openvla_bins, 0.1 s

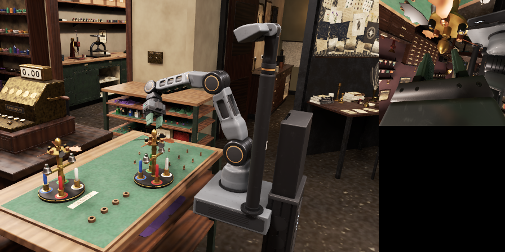R -160 -10 1472, 6 89 -46, 77 25 59, 41. Base. Camera 731, 4 -95 -30

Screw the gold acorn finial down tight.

128 127 127 133 99 138 110 128 128 128
